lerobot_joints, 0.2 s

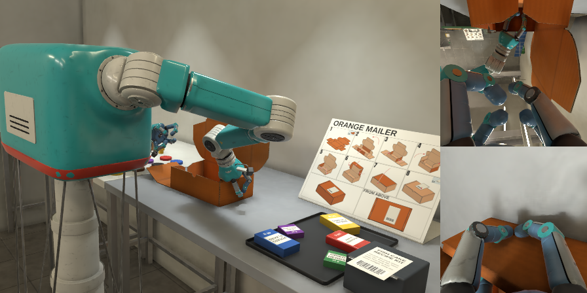R joints 64 45 -87 109 -143 72 135, 475 -182 30, 49 -5 -87, -61 70 -38, 12, tips 0 -10 119, 11 0 119, 0 15 118, -14 0 121. L joints 24 37 -25 89 125 -64 -127, 443 131 155, 2 -100 -9, 71 8 -70, 6, tips 0 0 123, 20 0 91, 0 -19 91, -19 0 91. Torso joints 522. Base. Camera -454 -991 448, 70 68 -21, 71 -71 4
{"right_j1.pos": 64.2, "right_j2.pos": 45.5, "right_j3.pos": -87.0, "right_j4.pos": 109.5, "right_j5.pos": -143.1, "right_j6.pos": 72.4, "right_j7.pos": 135.3, "right_grip.pos": 9, "right_thumb_x.pos": 0.0, "right_thumb_y.pos": -10.3, "right_thumb_z.pos": 119.3, "right_index_x.pos": 10.9, "right_index_y.pos": 0.0, "right_index_z.pos": 119.2, "right_middle_x.pos": 0.0, "right_middle_y.pos": 14.8, "right_middle_z.pos": 118.2, "right_ring_x.pos": -14.0, "right_ring_y.pos": 0.0, "right_ring_z.pos": 121.0, "left_j1.pos": 23.5, "left_j2.pos": 37.4, "left_j3.pos": -24.7, "left_j4.pos": 89.3, "left_j5.pos": 125.3, "left_j6.pos": -63.5, "left_j7.pos": -126.8, "left_grip.pos": 5, "left_thumb_x.pos": 0.0, "left_thumb_y.pos": 0.1, "left_thumb_z.pos": 123.0, "left_index_x.pos": 19.6, "left_index_y.pos": 0.0, "left_index_z.pos": 91.1, "left_middle_x.pos": 0.0, "left_middle_y.pos": -19.1, "left_middle_z.pos": 90.8, "left_ring_x.pos": -19.4, "left_ring_y.pos": 0.0, "left_ring_z.pos": 91.3, "t1.pos": 522.0, "forward.pos": 0.0, "left.pos": 0.0, "turn_left.pos": 0.0}

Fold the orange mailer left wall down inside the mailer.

{"right_j1.pos": 63.7, "right_j2.pos": 44.1, "right_j3.pos": -87.8, "right_j4.pos": 108.3, "right_j5.pos": -144.7, "right_j6.pos": 73.9, "right_j7.pos": 136.6, "right_grip.pos": 0, "right_thumb_x.pos": 0.0, "right_thumb_y.pos": 5.0, "right_thumb_z.pos": 108.2, "right_index_x.pos": -13.1, "right_index_y.pos": 0.0, "right_index_z.pos": 101.1, "right_middle_x.pos": 0.0, "right_middle_y.pos": -6.1, "right_middle_z.pos": 104.3, "right_ring_x.pos": 15.6, "right_ring_y.pos": 0.0, "right_ring_z.pos": 99.1, "left_j1.pos": 21.5, "left_j2.pos": 32.2, "left_j3.pos": -18.0, "left_j4.pos": 89.3, "left_j5.pos": 118.2, "left_j6.pos": -68.1, "left_j7.pos": -122.4, "left_grip.pos": 5, "left_thumb_x.pos": 0.0, "left_thumb_y.pos": 0.2, "left_thumb_z.pos": 123.1, "left_index_x.pos": 19.0, "left_index_y.pos": 0.0, "left_index_z.pos": 91.4, "left_middle_x.pos": 0.0, "left_middle_y.pos": -18.8, "left_middle_z.pos": 91.2, "left_ring_x.pos": -19.2, "left_ring_y.pos": 0.0, "left_ring_z.pos": 91.5, "t1.pos": 520.3, "forward.pos": 0.0, "left.pos": 0.0, "turn_left.pos": 0.0}
